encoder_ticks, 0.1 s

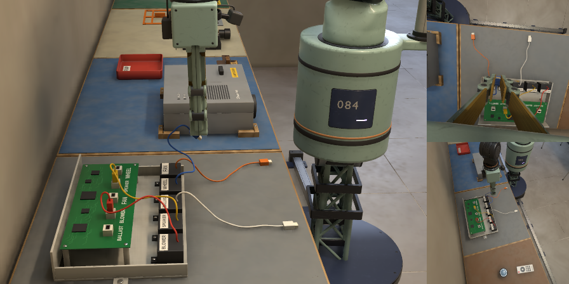R joints 34 35 108 4 37 50, 644 -398 161, 3 3 -100, 100 5 3, 15. Torso joints 158. Base. Camera 1744 -326 648, -90 -4 -43, -4 100 1
2435,2443,3273,2090,2472,2622,15,158,0,0,2048

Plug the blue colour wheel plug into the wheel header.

2413,2430,3291,1904,2410,2790,0,158,0,0,2048
